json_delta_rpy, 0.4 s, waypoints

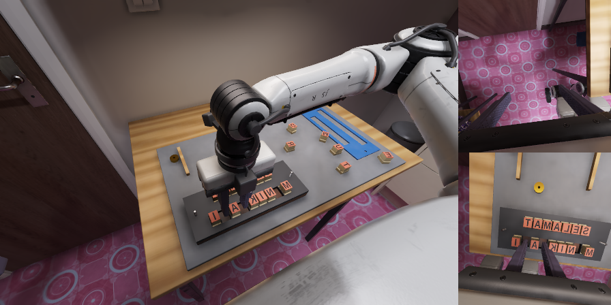R 318 -130 67, 0 0 -100, -2 -100 0, 37. L 350 330 140, 0 0 -100, 0 -100 0, 128. Base. Head -25 47. Camera 142 -34 461, 62 -29 -73, -42 -91 0

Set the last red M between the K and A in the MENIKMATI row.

{"right": {"position": {"x": 14.9, "y": -50.4, "z": 14.2}, "rotation": {"roll": -0.1, "pitch": -0.3, "yaw": -17.7}}, "left": {"position": {"x": 0.1, "y": -0.4, "z": 0.0}, "rotation": {"roll": -0.3, "pitch": -0.1, "yaw": 0.1}}, "base": {"forward": 0.3, "left": 0.0, "turn_left": 0.0}, "head": {"pan": 0.2, "tilt": 0.0}}
